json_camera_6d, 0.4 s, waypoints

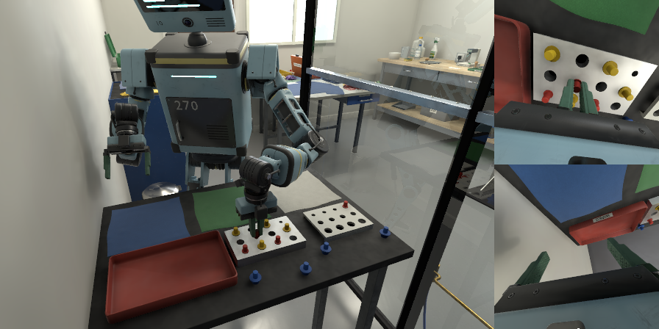R -380 28 918, 12 96 -25, 98 -9 15, 110. L 28 203 873, 2 89 46, 93 -18 31, 12. Base. Camera 629, -2 -89 -45
{"right": {"position": [-0.380, 0.028, 0.918], "rotation": [-0.124, 0.267, 0.956, 0.985, -0.086, 0.152], "gripper": 0.110}, "left": {"position": [0.028, 0.203, 0.873], "rotation": [-0.356, -0.421, 0.834, 0.934, -0.177, 0.309], "gripper": 0.012}, "base": [0.000, 0.000, 0.000]}

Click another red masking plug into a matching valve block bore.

{"right": {"position": [-0.380, 0.028, 0.918], "rotation": [-0.124, 0.267, 0.956, 0.985, -0.086, 0.152], "gripper": 0.110}, "left": {"position": [0.028, 0.211, 0.877], "rotation": [-0.356, -0.421, 0.834, 0.934, -0.177, 0.309], "gripper": 0.009}, "base": [0.000, 0.000, 0.000]}
